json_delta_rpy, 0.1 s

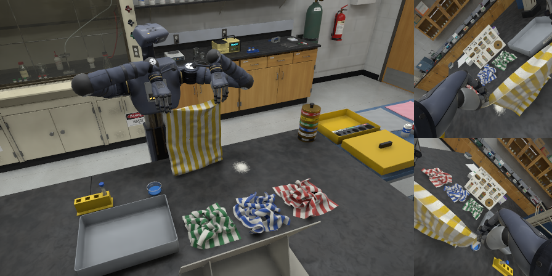R 419 -21 362, 9 1 -100, 99 5 9, 0, tips 14 38 125, 22 49 125, 4 53 126, -12 47 122, -28 49 109. L 443 223 361, 10 -2 -100, -96 25 -10, 0, tips 16 -42 124, 22 -48 125, 9 -54 126, -13 -47 122, -27 -49 109. Base. Camera 1549 -281 899, -79 31 -52, 40 92 -5

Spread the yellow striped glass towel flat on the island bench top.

{"right": {"position": {"x": -0.4, "y": 0.3, "z": 1.9}}, "left": {"position": {"x": -0.3, "y": 0.1, "z": 2.4}}}
